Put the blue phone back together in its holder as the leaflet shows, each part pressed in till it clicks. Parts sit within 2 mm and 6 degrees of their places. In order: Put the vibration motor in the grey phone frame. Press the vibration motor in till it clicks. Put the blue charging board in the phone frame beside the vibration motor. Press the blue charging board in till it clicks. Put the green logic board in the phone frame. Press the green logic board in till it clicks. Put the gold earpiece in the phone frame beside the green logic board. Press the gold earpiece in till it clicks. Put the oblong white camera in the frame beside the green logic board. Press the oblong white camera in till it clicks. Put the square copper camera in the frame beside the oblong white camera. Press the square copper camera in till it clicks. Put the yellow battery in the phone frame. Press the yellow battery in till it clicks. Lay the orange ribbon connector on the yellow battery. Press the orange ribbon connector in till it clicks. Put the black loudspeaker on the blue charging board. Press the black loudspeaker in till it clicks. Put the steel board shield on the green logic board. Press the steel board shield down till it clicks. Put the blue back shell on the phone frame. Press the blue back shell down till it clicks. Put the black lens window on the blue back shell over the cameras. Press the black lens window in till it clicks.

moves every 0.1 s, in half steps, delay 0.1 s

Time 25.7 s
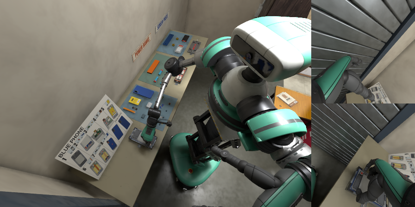C557 R487738335502600507458507409040t515509616i515584616m506544574r490540566l478539560e524670431 L523579259419541542547503588096t515512623i521394624m504394625r487393622l472396602e632617233

R505506512
R504510509
R503514504e499498502
R502518501
R503524504
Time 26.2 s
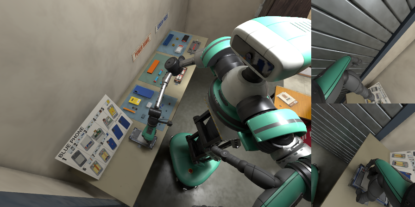C557 R488740337503600509458509410040t515509616i515584616m506544574r490540566l478539560e524670432 L523579259419541542547503588096t515512623i521394624m504394625r487393622l472396602e632617233

R504532505
R505538507i500502503
R506538510i500504504
R507538513
Ri500507506
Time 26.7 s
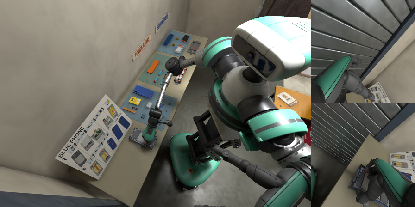C557 R488741336501600505458505409038t515509616i515580613m506544574r490540566l478539560e525670432 L524579259419540542547503588096t515512623i521394624m504394625r487393622l472396602e632617233

Ri501508506
Ri501509507
Ri500510507
Ri500511507
Ri500512506
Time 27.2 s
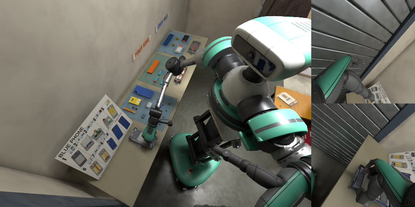C557 R488741336500600504458504409038t515509616i516580614m506544574r490540566l478539560e525670432 L524579259419540542547503588096t515512623i521394624m504394625r487393622l472396602e632617233

R507534513t500507491i500499494
R505522512t501512491i501492493
R503504511t501512492i501489492
R503478511504502500500t501509497i502488497
R506462519494510511500t501509499i501494499
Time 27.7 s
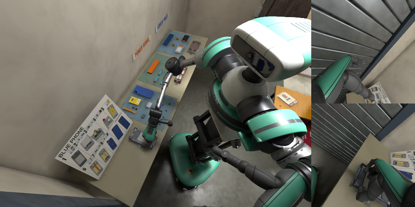C557 R488742337503600507458508410025t516519607i516575609m506544574r490540566l478539560e525670433 L523579259419541542547503588096t515512623i521394624m504394625r487393622l472396602e632617233

R513472536485522519500i501495500
R518482552478532525500t501502500i500499500
R519486562475540525500t500496499i501497499m500500499r500500499l501500499
R520488569474546523500t500496500i500498500m500499500r500501500l501500500
R521492572474550520500t500501500i500500501
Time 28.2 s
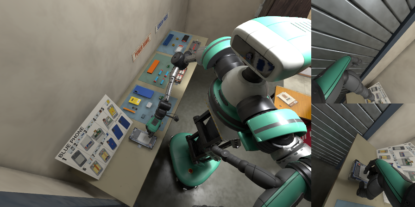C557 R491735347486599495439487421015t517526606i517568607m506544574r490540566l479539560e538672448 L523579259419541542547503588096t515512623i521394624m504394625r487393622l472396602e632617233

R522496575476554515500t500502500i500499500l500500499
R521500576479556509500t500501500i500499500l500499500e581502536
R520500578485558503500
R519502580488558498500t500503499i500497499m500500499r500500499l500500499
R519506580490558493500t500501500i500499500m500501500r500499500l500501500
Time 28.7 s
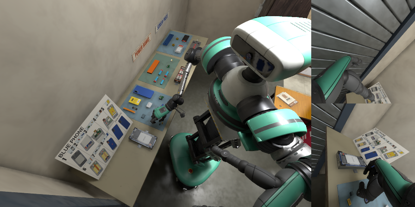C557 R496734367470594486413467463014t517526606i518566608m506543574r490541566l479539559e561673460 L523579259419540542547503588096t515512623i521394624m504394625r487393622l472396602e632617233

R517506579494558490500t500503499i500497499m500501499r500500499l500500499
R516508576496560486500t500501501i500501501m500500501r500500501l500500501
R516512576499560484500m500500501
R516514576500558482500
R516518576501556480500e510504498
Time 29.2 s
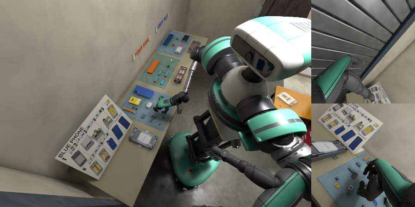C557 R501736388474596496404475515011t517529606i518565608m506543574r490540566l478539559e570673463 L523579259419541542547503588096t515512623i521394624m504394625r487393622l472396602e632617233

R515524571501554480500e507508495
R513528566501550480500e506512492
R511528553502538483500
R506524535502524488500
R506516519502514492500
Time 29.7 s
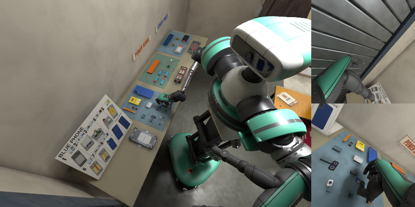C557 R505742406490599504418490556011t517529607i518565608m506544574r490540566l478539560e572674462 L523579259419541542547503588096t515512623i521394624m504394625r487393622l472396602e632617233

R503508508
hold
hold
hold
hold
R500508500
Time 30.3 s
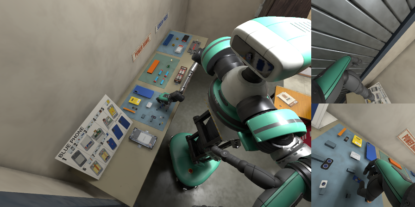C557 R506744408494600505421492560011t517529607i518565608m506544574r490540566l478539560e573675461 L523579259419541542547503588096t515512623i521394624m504394625r487393622l472396602e632617233

R498516499
R498522499
R498522499498500499500
R500520500
R500514500
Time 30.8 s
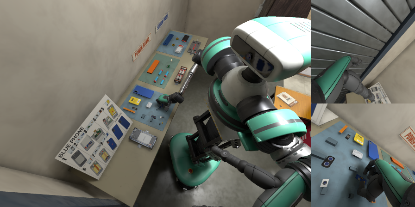C557 R505749408494600504421493561011t517529607i518565608m506544574r490540566l478539560e573677460 L523579259419541542547503588096t515512623i521394624m504394625r487393622l472396602e632617233

R500508500
hold
hold
Rt500505500i500495500
hold
Ri501495500
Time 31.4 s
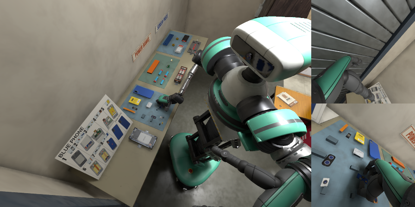C557 R505750408494600504421493561010t517529606i518565608m506544574r490540566l478539560e573677459 L523579259419541542547503588096t515512623i521394624m504394625r487393622l472396602e632617233

Ri501495500
Ri501495500
Rt501497500i500498499
R500502500t501501498i500497497m500500498r500500498l501500498
Rm500500497r500500497
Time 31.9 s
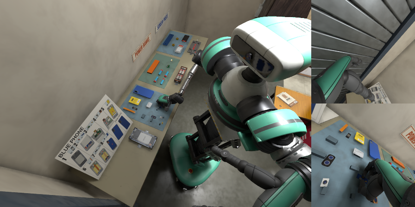C557 R505750408494600504421493561004t517532607i518559609m506544574r490540566l478539560e573677459 L523579259419541542547503588096t515512623i521394624m504394625r487393622l472396602e632617233

Rt501504498i501496498m500500497l501500497
Rm500500497r500500497
Rt500503499m500500497r500500497l500500498
Rm500500497l500500498
Rm500500497r500500497l500500498
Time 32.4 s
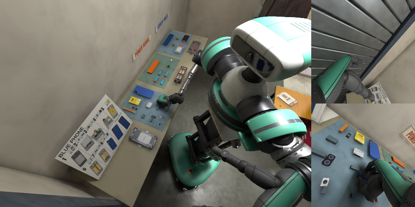C557 R505751408494600504421493561004t518533606i519560608m507544570r490540562l479539556e573677459 L523579259419541542547503588096t515512623i521394624m504394625r487393622l472396602e632617233

hold
Rm500500497r500501497l500501498
hold
hold
R500494500
R500484500m500501499r500501499l500501499
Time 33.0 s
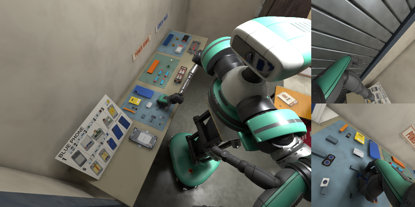C557 R505750408494600504421493561004t518533606i519560608m507544565r490541558l478540553e573677459 L523579259419541542547503588096t515512623i521394624m504394625r487393622l472396602e632617233

R499478497
R498476490500500504500
R496472473499498511500
R492468451496494516500
R484468426492492523500e495526470
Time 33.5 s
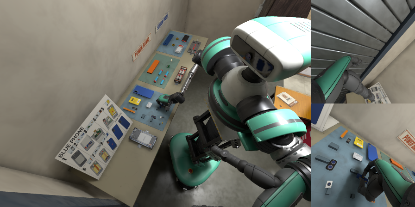C557 R505744404489599503421489560004t518533606i519559608m507545564r490542557l478541552e573677459 L523579259419541542547503588096t515512623i521394624m504394625r487393622l472396602e632617233

R480472408489490526500e492536460
R479478398486490522500e493542449
R478484396486488518500e490544443
R474488394488488514500e483540437
R474494394491488509500e476538429
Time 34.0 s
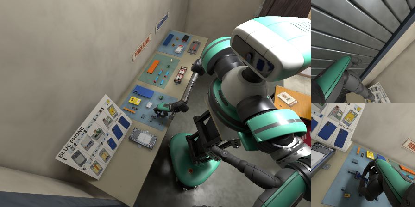C557 R499738378471595491418480554004t518533606i519559608m507545564r490542557l478541552e571687448 L523579259419541542547503588096t515512623i521394624m504394625r487393622l472396602e632617233

R473496393496488500500e470536419
R473500393500490491500e462534408
R471506392508490484500e454526394
R471510397516492479500e448516384
R477510411517494475500e450504393
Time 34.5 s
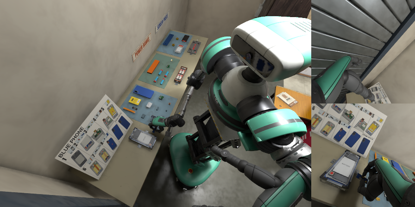C557 R491738350477597491412484545004t518533606i519559608m507545564r490542557l478541552e562696424 L523579259419541542547503588096t515512623i521394624m504394625r487393622l472396602e632617233

R483512433518494478500
R488510458516496483500
R493508478510498489500
R497504492503500495500
hold
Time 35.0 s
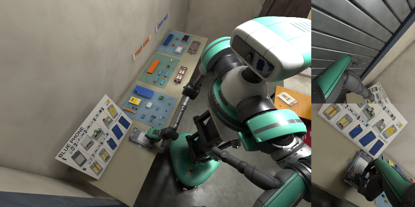C557 R488741337493600503409492541004t518533606i519559608m507545564r490542557l478541552e553696402 L523579259419541542547503588096t515512623i521394624m504394625r487393622l472396602e632617233

hold
hold
hold
R502504501501502498500
R502508501
R502510501499502497500
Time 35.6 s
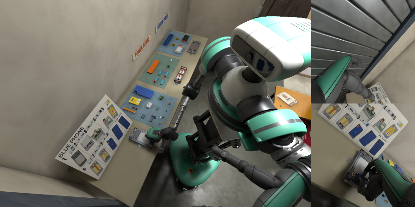C557 R488742337494600503409493541004t518533606i519559608m507545564r490542557l478541552e553696402 L523579259419541542547503588096t515512623i521394624m504394625r487393622l472396602e632617233

R499510502
R499506502
R500502500
hold
hold
hold
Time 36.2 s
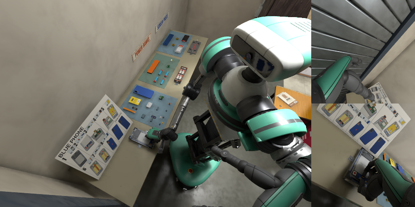C557 R489744337495600503410494542004t518533606i519559608m507545564r490542557l478541552e553696401 L523579259419541542547503588096t515512623i521394624m504394625r487393622l472396602e632617233

Rt499502499i500498499
Rt500499500i500499500
Ri500501500
Rt500498500i500502500
Rt500497500i500503500
Rt500493500i499508500m500499504r500499504l500500502
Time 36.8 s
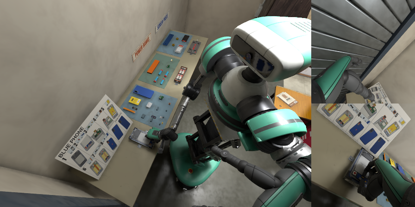C557 R489744337495600503410494542006t518532606i519560608m507545564r490542557l478541552e553696401 L523579259419541542547503588096t515512623i521394624m504394625r487393622l472396602e632617233

Rt499488501i498513499m500500506l500500503
Rt497484504i497517501m500500506l500500504
Rt496485509i497517508m500500506r500500502l501498505
Rt497490508r500500502l501498503
Rl501499503
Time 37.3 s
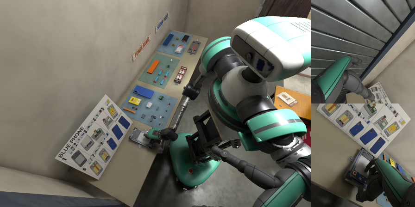C557 R489744337495600503410494542032t515515611i516579611m507544571r490541561l478541556e553696401 L523579259419541542547503588096t515512623i521394624m504394625r487393622l472396602e632617233

Ri500505503r500500502
Ri500505503m500500501r500500502l500500501
Rt501500500i500505503
R498502504i500506503r500500502
R498494504
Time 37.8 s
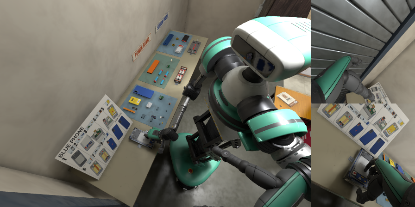C557 R489743336494600503410494542038t514510616i515581616m507544574r490541564l479539559e553696401 L523579259419540542547503588096t515512623i521394624m504394625r487393622l472396602e632617233

R499488502i500506501r500499501
R503482499i500501499
R509482496i500498499
R517490493499500497500i500497499
R518496491497500494500
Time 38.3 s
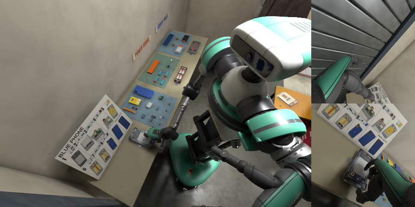C557 R489740336495600503410494542041t515510616i515587617m507544574r490540566l479539559e553696401 L523579259419541542547503588096t515512623i521394624m504394625r487393622l472396602e632617233

R515498492494498490500
R514500494495498488500
R514500496495498488500
R513500493494498490500
R513500493495500493500
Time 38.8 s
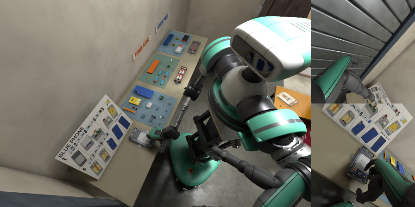C557 R494739334504600499409504541040t515510616i515585617m507544574r490540566l479539559e555696401 L523579259419541542547503588096t515512623i521394624m504394625r487393622l472396602e632617233

R513504493
R512508495499500497500
R508512497
R503514499
R502520501i500499500
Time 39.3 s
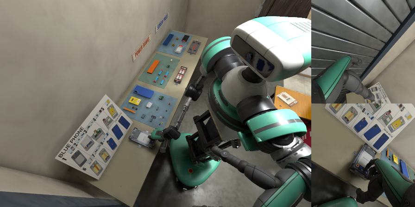C557 R497740333507600496409508541040t515510616i515585617m507544574r490540566l479539559e556697400 L523579259419541542547503588096t515512623i521394624m504394625r487393622l472396602e632617233

R504528502
R508536502
R510542503
R510544503
Ri501501505
